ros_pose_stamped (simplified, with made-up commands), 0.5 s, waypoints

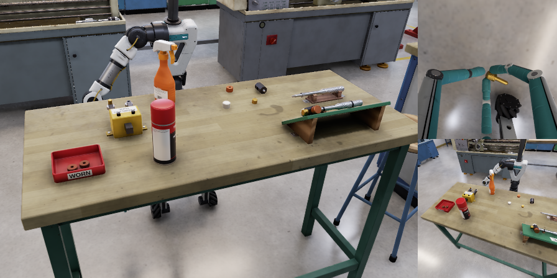R 326 -373 215, 2 -1 -100, -95 32 -2, 12, tips 0 -11 198, 11 5 199, -13 5 199. Base. Camera 1988 -496 1714, -79 29 -54, 32 95 3
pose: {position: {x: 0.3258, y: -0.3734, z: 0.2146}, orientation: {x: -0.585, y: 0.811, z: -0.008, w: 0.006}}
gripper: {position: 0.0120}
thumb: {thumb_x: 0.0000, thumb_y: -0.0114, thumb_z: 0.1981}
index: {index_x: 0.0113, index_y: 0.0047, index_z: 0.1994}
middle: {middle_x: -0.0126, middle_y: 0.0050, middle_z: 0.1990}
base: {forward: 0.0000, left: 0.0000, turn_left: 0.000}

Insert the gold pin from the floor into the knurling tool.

pose: {position: {x: 0.3204, y: -0.3741, z: 0.3381}, orientation: {x: -0.585, y: 0.811, z: -0.002, w: 0.004}}
gripper: {position: 0.0000}
thumb: {thumb_x: 0.0000, thumb_y: -0.0121, thumb_z: 0.1982}
index: {index_x: 0.0062, index_y: 0.0038, index_z: 0.1978}
middle: {middle_x: -0.0077, middle_y: 0.0041, middle_z: 0.1976}
base: {forward: 0.0001, left: 0.0001, turn_left: 0.000}
